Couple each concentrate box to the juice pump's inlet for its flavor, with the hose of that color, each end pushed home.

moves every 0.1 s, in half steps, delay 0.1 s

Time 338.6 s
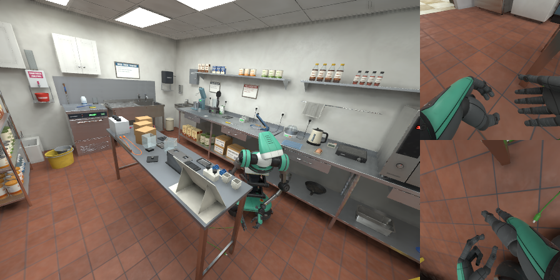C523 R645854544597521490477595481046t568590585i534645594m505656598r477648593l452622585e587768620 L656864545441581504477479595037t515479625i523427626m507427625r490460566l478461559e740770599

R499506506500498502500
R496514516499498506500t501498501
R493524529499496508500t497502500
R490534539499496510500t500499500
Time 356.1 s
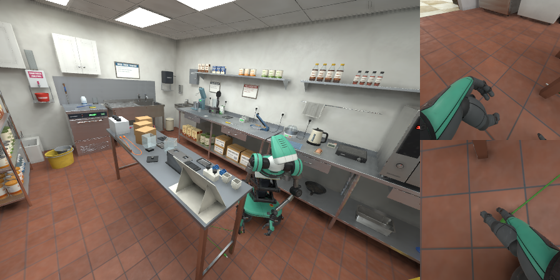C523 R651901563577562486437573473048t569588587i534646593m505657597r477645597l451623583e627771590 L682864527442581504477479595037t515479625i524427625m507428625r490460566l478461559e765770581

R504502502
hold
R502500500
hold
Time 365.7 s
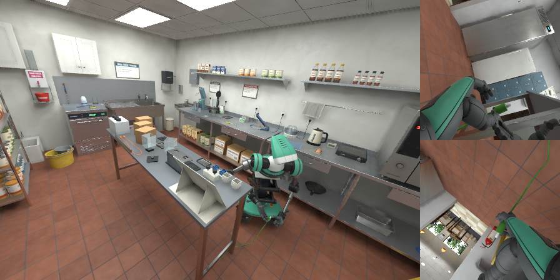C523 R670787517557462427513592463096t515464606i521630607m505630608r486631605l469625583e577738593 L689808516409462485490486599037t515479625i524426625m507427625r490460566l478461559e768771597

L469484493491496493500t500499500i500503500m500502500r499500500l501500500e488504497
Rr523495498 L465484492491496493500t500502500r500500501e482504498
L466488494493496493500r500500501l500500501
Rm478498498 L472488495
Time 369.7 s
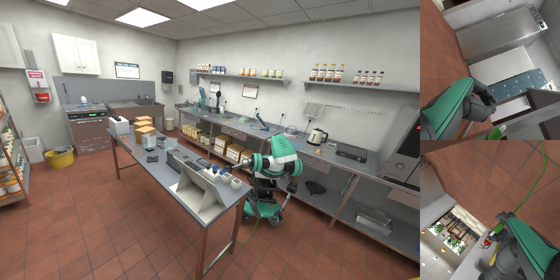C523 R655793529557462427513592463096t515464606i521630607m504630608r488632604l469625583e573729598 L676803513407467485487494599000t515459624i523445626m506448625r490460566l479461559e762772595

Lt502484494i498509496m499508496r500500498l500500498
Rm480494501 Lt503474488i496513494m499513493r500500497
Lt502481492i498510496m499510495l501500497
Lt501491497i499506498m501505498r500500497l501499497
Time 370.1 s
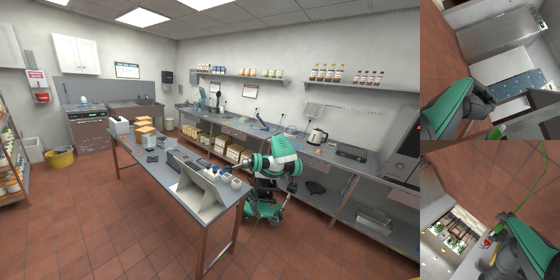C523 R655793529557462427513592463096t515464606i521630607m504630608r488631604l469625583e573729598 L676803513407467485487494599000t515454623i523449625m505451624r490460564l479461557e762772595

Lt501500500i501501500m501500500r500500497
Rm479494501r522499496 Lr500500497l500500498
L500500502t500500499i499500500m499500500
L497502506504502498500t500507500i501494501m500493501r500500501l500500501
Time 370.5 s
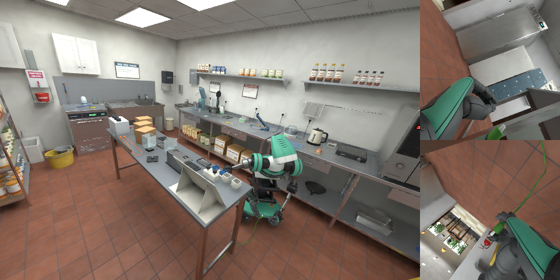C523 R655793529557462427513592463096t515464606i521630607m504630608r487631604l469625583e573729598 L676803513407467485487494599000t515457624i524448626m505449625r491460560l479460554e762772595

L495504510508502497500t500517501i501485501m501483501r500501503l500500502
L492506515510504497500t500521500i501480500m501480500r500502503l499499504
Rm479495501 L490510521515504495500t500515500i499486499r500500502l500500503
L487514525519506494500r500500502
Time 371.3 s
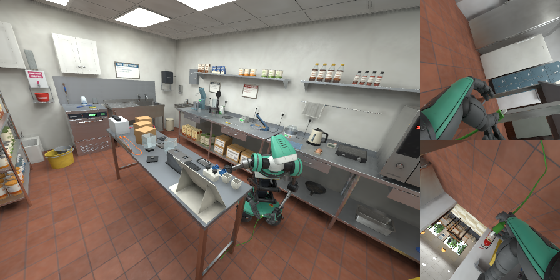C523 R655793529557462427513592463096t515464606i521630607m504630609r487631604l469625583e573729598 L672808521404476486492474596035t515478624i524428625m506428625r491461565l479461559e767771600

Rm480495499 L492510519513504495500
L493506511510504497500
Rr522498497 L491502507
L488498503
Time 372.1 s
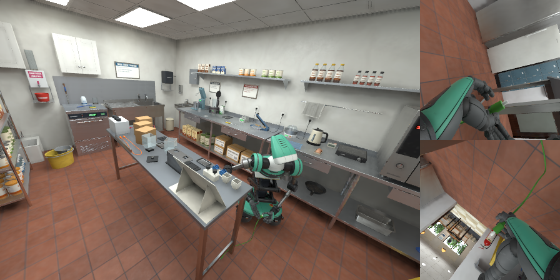C523 R655793529557462427513592463096t515464606i521630607m504630608r488631604l469625583e573729598 L667810525403481487494465594035t515478624i524428625m506428625r490460566l478461559e767771602

L478496498
Rm480496499r521498498 L480496498
L486498499
L492498499
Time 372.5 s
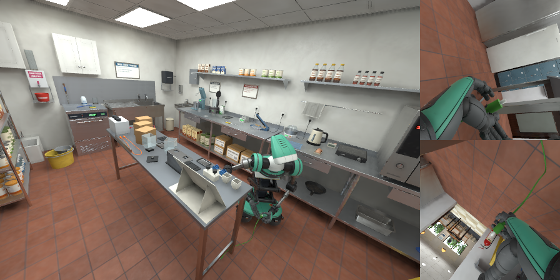C523 R655793529557462427513592463096t515464606i521630607m504630608r488631604l469625583e573729598 L662809524403481487494465594035t515478624i524428625m506428625r490460566l478461559e763772601

hold
Rm480497499
hold
Rr521497498
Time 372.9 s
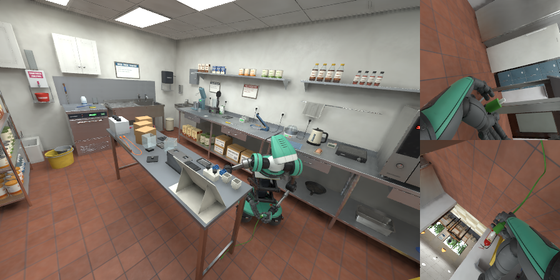C523 R655793529557462427513592463096t515464606i521630607m504630608r488632604l469625583e573729598 L662809524403481487494465594035t515478624i524428625m506428625r490460566l478461559e762772601

hold
Lt500498500i500503500m500503500
Rr521497499 L500498502t500496500i500505500m500505500
L500498502498500502500i500505500m500505500
Rm480497498 Lt500497500i500505500m500505500
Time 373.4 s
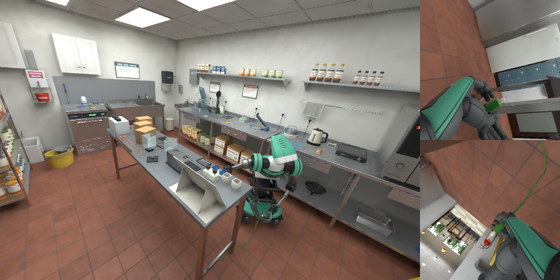C523 R655793529557462427513592463096t515464606i521630607m504630608r488632604l469625583e573729598 L662809524403481487494465594029t515476624i524432625m506432625r490460566l478461559e762772601

Rr521496499 L500500500498500500500t500497500i500505500m500505500
Lt500497500i500505500m500505500
Lt500497500i500505500m500505500
L500498502t500497500i500505500m500505500
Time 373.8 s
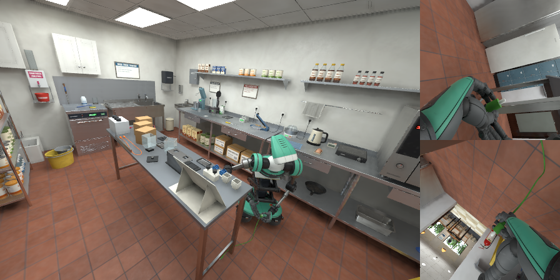C523 R655793529557462427513592463096t515464606i521630607m504630608r488632604l469625583e573729598 L662809524403480487494467594021t515473624i524438625m506437626r490460566l478461559e762772601

Lt500501500i500505500m500500499
Rr521495499 Lt500494499i499503499m500504498
Rm480498498 Lt502483495i498507497m499509496r500499498l501499498
R500498500m480499498 Lt503473490i498511495m499513494r500500497
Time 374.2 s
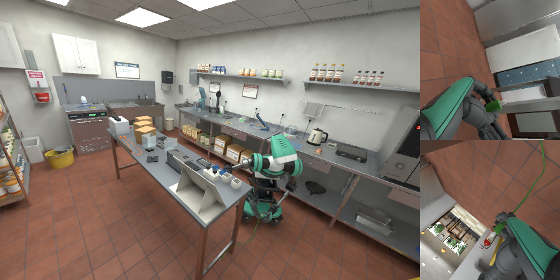C523 R655793529557462427513592463096t515464606i521630607m504629608r488631604l469625583e573729598 L662809524403480487494467594018t515473624i524441626m506439625r490460566l478461559e762772601

Lt503472490i498513495m499513494l501500497
Li498514495m499514494r500500497l500500498
Rm500501500r500500501 Lr500500497l500500498
Rt508506505i501502499m500502500 Lm500514494l500500498
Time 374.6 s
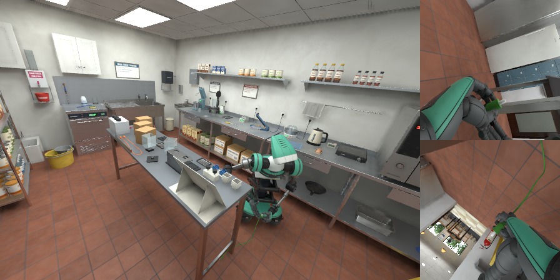C523 R655793529557462427513592463096t515464606i521630607m504630608r487631604l469625583e573729598 L662809524403480487494467594016t515471624i524441625m505439625r490460562l479460556e762772601

Rt538532512i505508496m500504501r500502500 Lt503473490r500500497l501499498
Rt558568505i510513491m500517497r498505498l495500500
Rt549598483i510513489m500523491r496512493l491500499 Lr500499497l500499498
Rt523587471i508508491m500519489r493512492l488500499
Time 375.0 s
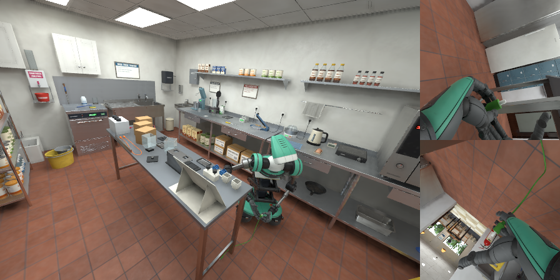C523 R655793529557462427514592463096t565509617i528641600m505643607r484635603l466625583e573729598 L662809524403480487494467594016t515471624i524441625m507439625r490460559l479459554e762772601

Rt499556475r494510491l488499498
Rt491525488m500503497 Lt504473490r500499499l500499498
Rt490511497l495499500
Rt494507498
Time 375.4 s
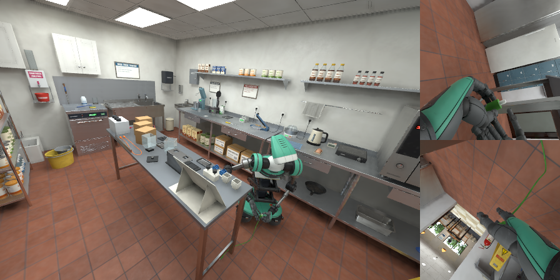C523 R655793529557462427514592463054t573582588i534646593m505657597r477647594l453623584e573729598 L662809524403480487494467594016t515471624i524441625m507439625r490459557l478458551e762772601

Lr500499499
R498498504 L504498496
R491498509 L513494489
R484496514 L524488484
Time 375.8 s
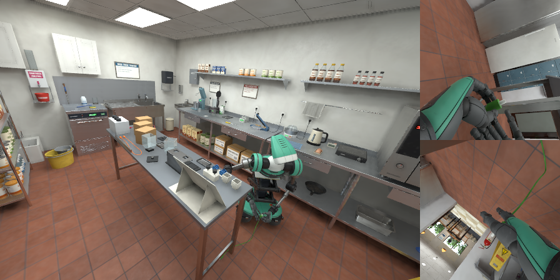C523 R655793529557462427513592463049t569588587i534646593m505657597r477648593l451624582e573729598 L662809524403480487494467594016t515471624i524441625m507439625r490458556l478458551e763772601

R478494518 L532486481
R474492521 L538478482500498500500
R469494523500502500500 L544464484500494500500
R461496524500506500500 L549446491500490500500
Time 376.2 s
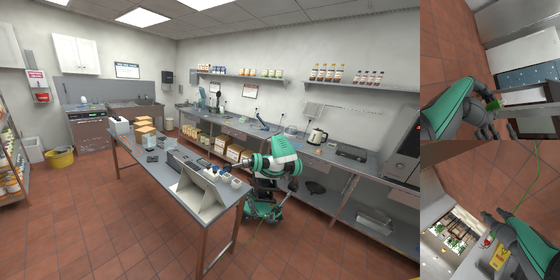C523 R650792533557462427513592463049t569588587i534646593m505657597r477648593l451624582e571725599 L669805520403481486493467594016t515471624i524441625m507439625r490458556l478458551e768771600

R452498521500510500500 L550432499500486500500
R446500514500514500500 L550422505500484502500
R443504510498518500500 L552420507500484502500
R445506506498520500500 L548424507500484502500
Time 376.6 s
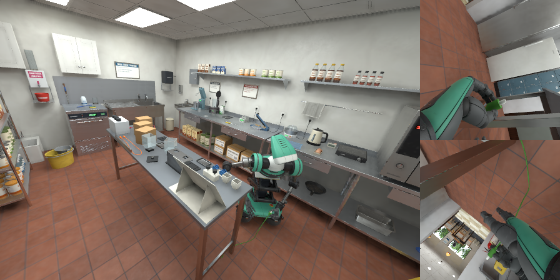C523 R640792537551463422510592463049t569588587i534646593m505657597r477648593l451624582e569720601 L680791520405480477484466593016t515471624i524441625m507439625r490458556l478458551e774767611

R451506505500518500500 L544432507500486500500
R464504502500514500500 L534444506498488500500
R476502501500510500500 L524460502498492502500
R486500501 L512478501500494502500
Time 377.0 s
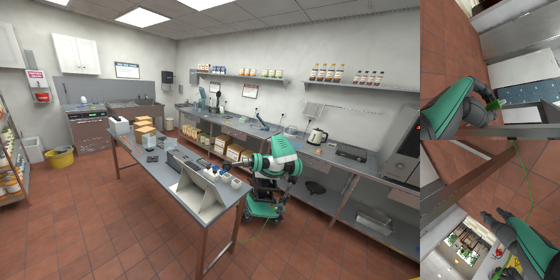C523 R630793537542462417506592461049t569588587i534646593m505657597r477648593l451624582e569718602 L688778521407481468476467591016t515471624i524441625m507439625r490458556l478458551e775762624

L506490501
hold
Lt505472490r499499500
hold
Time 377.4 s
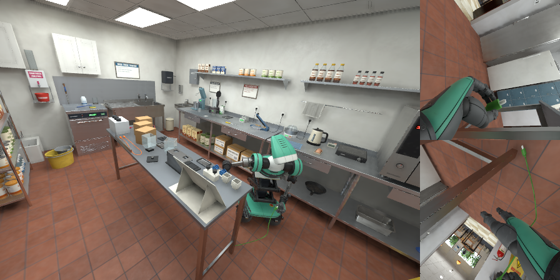C523 R629793537541463417505592461049t569588587i534646593m505657597r477648593l451624582e569718602 L689776521408480466474466591016t515471624i524441625m507439625r490458556l478458551e774761626

Rt500499500
Rt505488507i498494507m500497504r500498503
Rt502459525i495485517m501485515r503472523l502490510
Rt479428537i492470526m501470523r508422522l511457523
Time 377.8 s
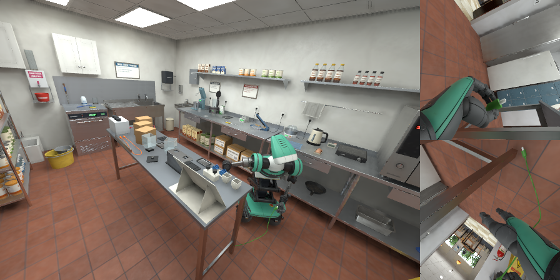C523 R629793537541463417505592461052t571581591i533643597m505655600r477646595l451624582e569718602 L689776521408480467474466591016t517471624i524441625m507440625r489457556l478458551e774761626

Rt447416528i492470522m501459522r512400484l524425504
Rt451441513m500469513r509427453l524430469
Rt466468499i498488505m500480505r505471453l509459459
Rt485487496l506490472 Lt502472489
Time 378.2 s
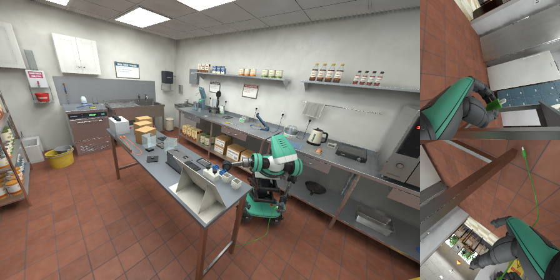C523 R629793537541463417505592461096t525496626i524611622m506613625r490541580l473541578e569718602 L689776521408480467474466591016t517471624i524441625m507440625r489457556l478458551e774761626

Rt493494498m500496500r500500493l504500491
Rr500500497l501500496
hold
hold
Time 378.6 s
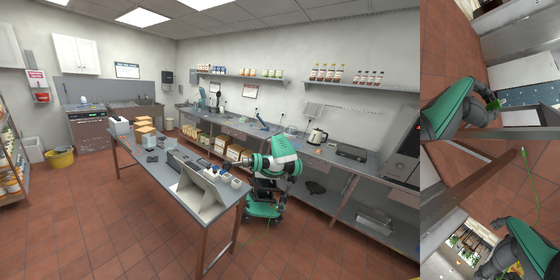C523 R629793537541463417505592461096t515487623i524606624m506607625r490540566l478539561e569718602 L689776521408480467474466591016t516471624i524441625m507440625r489457556l478458551e774761626

R500496500 L500496500
R500488500e502492504 L498488500e500492498
R500478500498500500500e503482510 L498476500498500500500e500480498
R500466500e504472517 L500464500e502468496
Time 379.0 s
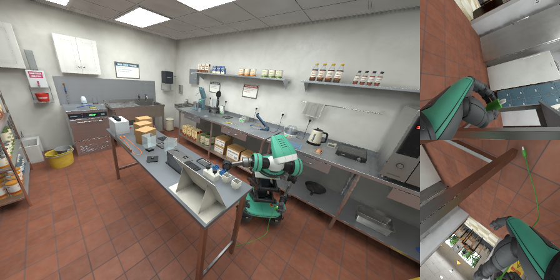C523 R629791537541462417505592461096t515487623i524606624m506607625r490540566l478539560e569717602 L689775521408480467474466591016t516471624i524441625m507440625r489457556l478458551e774761626

R500458498e506464519 L500458500e502460498
R500452500500500500500e504456521 L500452500500500500500e502454498
R500444500e504450521 L500444500e500450502
R500444500e504450521 L500446502e500450502
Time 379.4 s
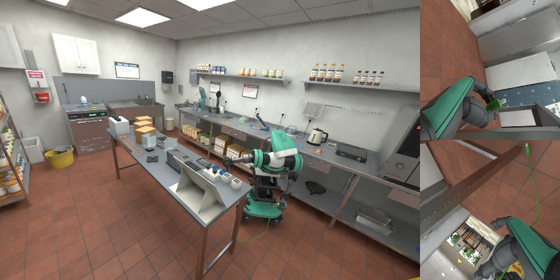C523 R629782537541461417505591460096t515487623i524606624m506607625r490540566l478539560e569709606 L689765521408480467474468591016t516471624i524441625m507440625r489457556l478458551e775753626

R500450500500500500500e506456521 L500450502500500500500e500452500
R500458500e506460519 L500456500e500454498
R500458500e506462517 L500458500e500454498
R500460500e506460517 L500458500e500454498
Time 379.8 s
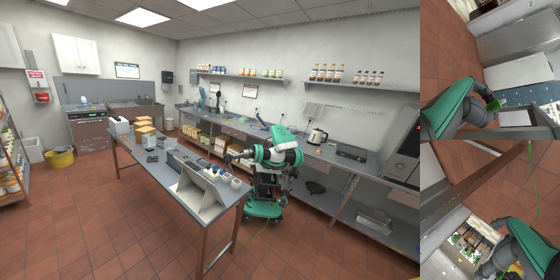C523 R629772537541461417505591460096t515487623i524606624m506607625r490540566l478539560e570700610 L689755521408480467474468591016t516471624i524441625m507440625r489457556l478458551e775743626

R500458500e506460517 L500458500e500452498
R500458500e506460517 L500458500e500452498
R500456502e506458519 L500458500e500452498
R500458502e506462517 L500460502e500452498
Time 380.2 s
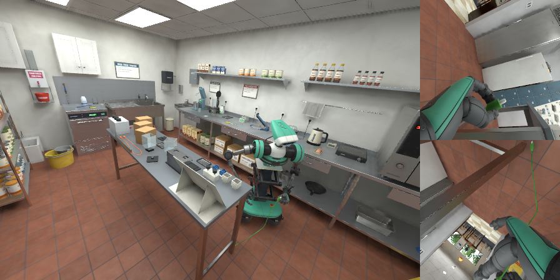C523 R629763537541461417505591460096t515487623i524606624m506607625r490540566l478539560e571691613 L689746521408480467474468591016t516471624i524441625m507440625r489457556l478458551e775733625

R500456500e506460517 L500456500e500452500
R500458500e507460515 L500458500e500452500
R500456500e507460515 L500456500e500452500
R500456500e505458515 L500456502e500452500
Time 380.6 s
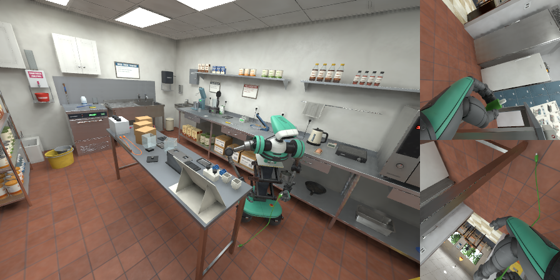C523 R629754537541461417505591460096t515487623i524606624m506607625r490540566l478539560e572683617 L689737521408480467474468591016t516471624i524441625m507440625r489457556l478458551e775724625

R500458502e507460515 L500460502e500452498
R500456502e505460515 L500458502e500452498
R500456500e505460513 L500456500e500452498
R500460500e505460513 L500458500e500454498
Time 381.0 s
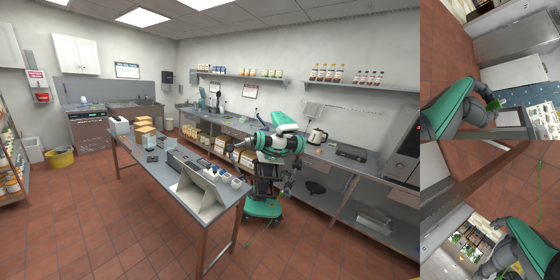C523 R629745537541461417505591460096t515487623i524606624m506607625r490540566l478539560e574675620 L689728521408480467474468591016t516471624i524441625m507440625r489457556l478458551e775714625

R500460500502500500500e505462513 L500460500e500454498
R500460502e505462513 L500460500m499512495e500454500
R500458500e505462513 L500460500502500500500e500454498
R500458502e505462513 L500458500e500454500
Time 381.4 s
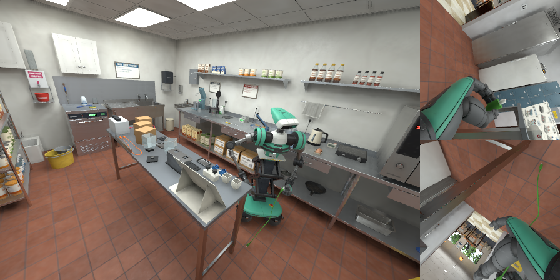C523 R629737537541462417505592460096t515487623i524606624m506607625r490540566l478539560e575667622 L689720521408480467474468591016t516471624i524441625m507440626r489457556l478458551e775704624

R500460502e505464513 L502460500e502454498
R500468502e507468511 L502468500e502454496
R502478500502500500500e509476509 L500478502e503460492
R502486500e507486507 L500486502e503474494
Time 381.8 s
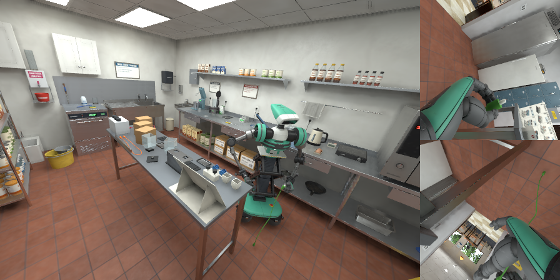C523 R629730537541462417505592460096t515487623i524606624m506607625r490540566l478539560e576659625 L689713521408480467474467591016t516471624i524441625m507439626r489457556l478458551e776695624

Re503496506 L500496500
L500500500502500500500
hold
hold
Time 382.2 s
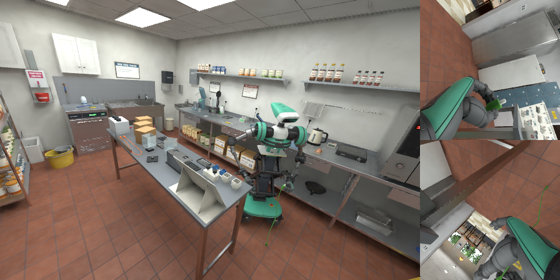C523 R629729537541463417505592461096t515487623i524606624m506607625r490540566l478539560e577658626 L689712521408480466474467591016t516471624i524441625m507439626r489457556l478458551e776691623

hold
R500498500
hold
hold
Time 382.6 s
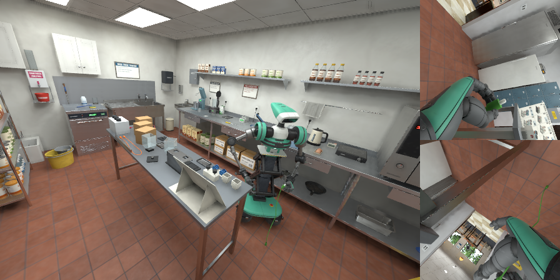C523 R629729537541462417505592461096t515487623i524606624m506607625r490540566l478539560e577658626 L689712521408480466474466591016t516471624i524441625m507439626r489457556l478458551e776691623

hold
hold
hold
hold
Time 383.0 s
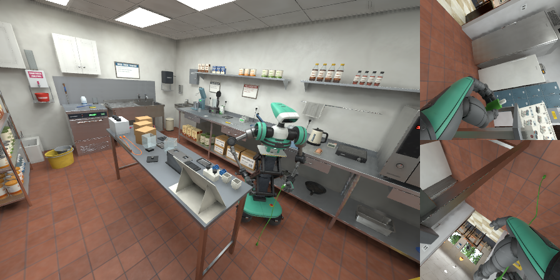C523 R629729537541462417505592461096t515487623i524606624m506607625r490540566l478539560e577658626 L689712521408480466474466591016t516471624i524441625m507439626r489457556l478458551e776691623

hold
hold
hold
hold
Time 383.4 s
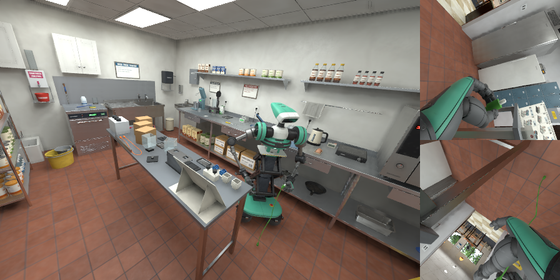C523 R629729537541462417505592461096t515487623i524606624m506607625r490540566l478539560e577658626 L689712521408480466474466591016t516471624i524441625m507439626r489457556l478458551e776691623

hold
hold
hold
hold
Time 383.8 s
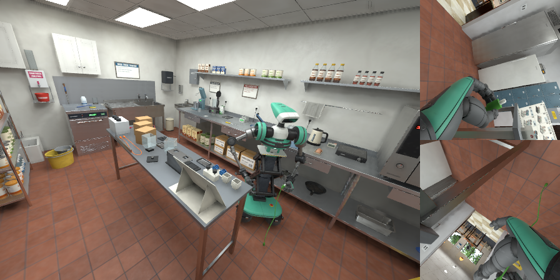C523 R629729537541462417505592461096t515487623i524606624m506607625r490540566l478539560e577658626 L689712521408480466474466591016t516471624i524441625m507439626r489457556l478458551e776691623

hold
hold
hold
hold
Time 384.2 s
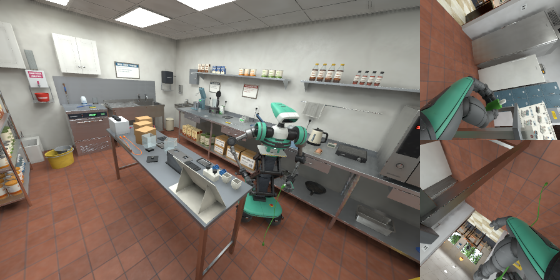C523 R629729537541462417505592461096t515487623i524606624m506607625r490540566l478539560e577658626 L689712521408480466474466591016t516471624i524441625m507439626r489457556l478458551e776691623

hold
hold
hold
hold
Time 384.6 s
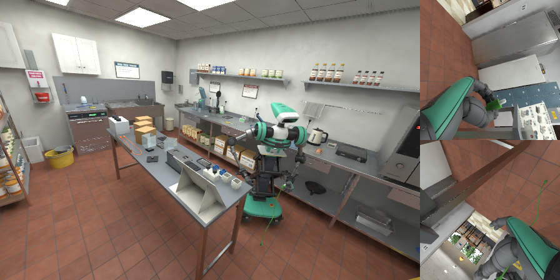C523 R629729537541462417505592461096t515487623i524606624m506607625r490540566l478539560e577658626 L689712521408480466474466591016t516471624i524441625m507439626r489457556l478458551e776691623

hold
hold
hold
R504500502504498496500t500505501i500490501m500495500 L500486500500502500500
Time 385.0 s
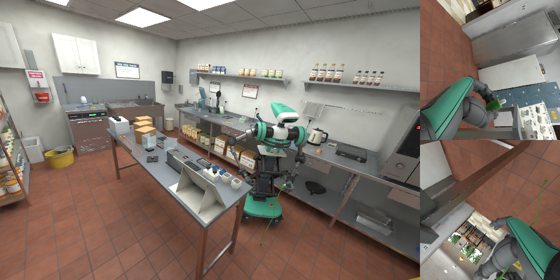C523 R629729537541462417505592461096t515487623i524606624m506607625r490540566l478539560e577658626 L689712521408480466474466591016t516471624i524441625m507439626r489457556l478458551e776691623

R510500505509496493500t500510501i500485501m500489500 L502472500500504500500
R515500506515494490500t500513501i500484501m500487500 L504454500500506498500
R519500508520492486500t500512500i500486500m500488500 L504440502500508498500
R523502510522490484500t500507500i500486500m500488500 L504422502498508498500
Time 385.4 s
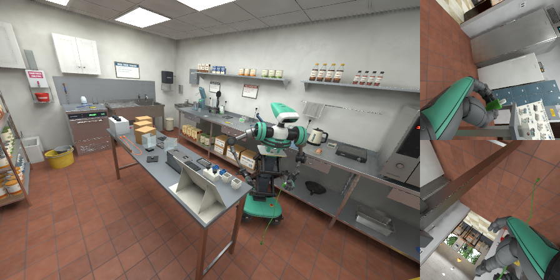C523 R631729538541467415512594469079t515498624i524589625m506595625r490540566l478539560e576656626 L689705521407481469477466591016t516471624i524441625m507439626r489457556l478458551e777691624

R525502513524490482500t500503499i500487500m500488500 L506408505498510500500
R527502511526488481500t500504499i500495500m500488500 L506394505498512500500
R527502511526488481500t500510500i500495500m500488500 L506384503498514498500i498513495m498513494
R529502511526488481500t500512500m500495500 L506380503498514498500
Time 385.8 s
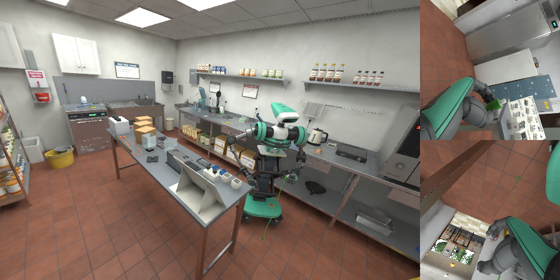C523 R637730540544476414526596487057t515506624i524576625m506580625r490540566l478539560e574653625 L690686523405482477483468593016t516471624i524441625m507439626r489457556l478458551e780690626

R527504511526488481500t500511500m500496500 L508380505498514498500e519494472
R527502511526488481500t500502500m500498500 L508382505498514498500
R525502511526488481500t500509499i499494500m500492499r500500498l501501498 L506382505500514498500
R525502511526488481500t500503500i500500501m500499500r500500501l501500500 L506380505500514498500
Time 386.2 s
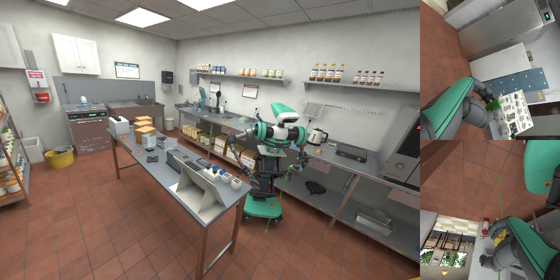C523 R643731543549486414539592507042t515516625i524573625m506574625r490540566l478539560e573650622 L692662524402484486492468595016t516471624i525441625m505439626r489457556l478458551e783689621

R525504509526488481500t500509499i500497500m500497500r500500499l500500499 L506380505498516498500
R527504509526488481500t499500500i500503500m500503501r500500501l500500501 L506382505498516498500
R527502509526488481500t500499500 L506382503498514500500
R527502511526488481500 L506382503498514500500
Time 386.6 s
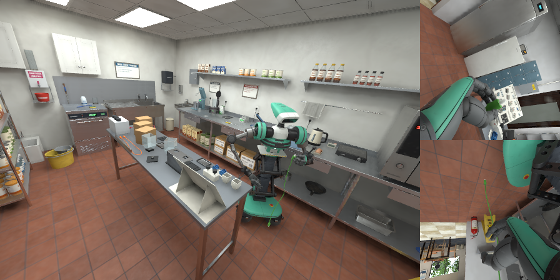C523 R648732545555495417549583527034t515522624i524572625m506572625r490540566l479539559e573647617 L693638525401485497501469595016t516471624i525441625m505439626r489457556l478458551e785686608

R527504511526488481500m500501500e504490458 L506382505498514498500
R527504511526488481500e509490453 L508380505500514498500e506446402
R527504509526488481500e511492451 L506382505500514498500
R527502509526488481500e513494451 L506382503498514498500
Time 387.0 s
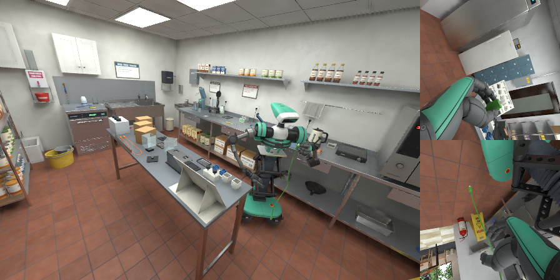C523 R654733547562502421556569546038t515521624i524573625m506573626r490540566l479539560e574646609 L694613527401487506510469595016t516471624i525441625m505439626r489457556l478458551e786678589

R527504509528488481500e515494451 L506382505498514498500
R525504509526488481500e517498455 L506380505498514498500
R525504509526488481500e520504458 L506378505498514498500
R527504511526488481500 L506382505500514498500
